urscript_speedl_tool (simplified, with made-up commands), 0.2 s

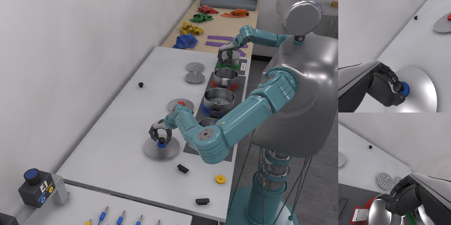R 314 772 1504, 0 100 0, -71 0 71, 22, tips 15 28 125, 21 66 125, 4 65 125. L -34 893 988, 1 100 0, 86 -1 -51, 38, tips 15 -21 124, 21 -74 126, 4 -74 126. Base. Camera 1796, 0 60 80, 100 0 0

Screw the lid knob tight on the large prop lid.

right: speedl(in_tool([0.000, 0.000, 0.000, 0.00, 0.00, 0.00]), a=5)
right: rq_move(197)
right: set_thumb([0.000, 0.000, 0.000])
right: set_index([0.000, 0.000, 0.000])
right: set_middle([0.000, 0.000, 0.000])
left: speedl(in_tool([-0.002, -0.001, 0.000, 0.02, 0.00, -1.91]), a=5)
left: rq_move(154)
left: set_thumb([0.000, 0.000, 0.000])
left: set_index([0.000, 0.000, 0.000])
left: set_middle([0.000, 0.000, 0.000])
set_base([0.000, 0.000, 0.00])
